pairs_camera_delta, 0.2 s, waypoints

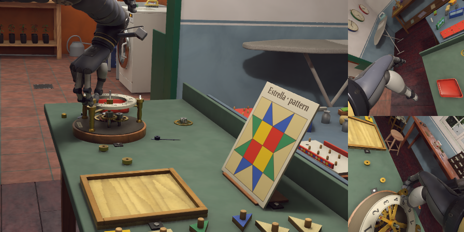R -209 -43 1257, -5 96 28, -54 21 -81, 16, tips 14 31 124, 24 61 126, 6 63 125, -10 43 56, -22 42 51. L -181 -344 1589, -5 96 28, -82 12 -55, 96, tips 15 12 123, 21 -106 124, 4 -106 125, -13 -107 122, -28 -104 102. Base. Camera 1230, 5 -96 -28

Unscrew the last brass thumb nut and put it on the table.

R: position x=+0 y=+0 z=+0 rotation rx=-0.1 ry=+0.1 rz=+0.0 grip=-15 thumb thumb_x=+2 thumb_y=+10 thumb_z=-3 index index_x=-2 index_y=-7 index_z=-2 middle middle_x=+0 middle_y=-4 middle_z=-2 ring ring_x=+0 ring_y=-1 ring_z=+0 little little_x=+1 little_y=-1 little_z=+0 | L: position x=+0 y=+0 z=+0 | base forward=+0 left=+0 turn_left=+0.0
